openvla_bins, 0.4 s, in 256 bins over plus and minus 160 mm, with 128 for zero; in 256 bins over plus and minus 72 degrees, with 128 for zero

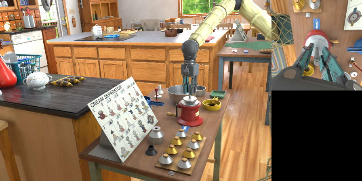R 297 -3 1366, 8 94 34, -72 -18 67, 28. Base. Camera 668, -7 -94 -34

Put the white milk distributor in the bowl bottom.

122 66 113 128 126 128 65 128 128 128
